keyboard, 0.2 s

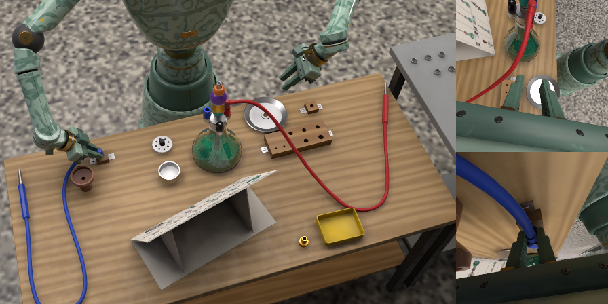R -379 1677 1082, 62 77 18, -31 2 95, 17. L 220 1427 1195, -60 79 -9, -15 0 99, 27. Base. Camera 1719, 3 84 55, 100 -3 0

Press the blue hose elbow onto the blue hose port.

R> a1 r17 w1 x17
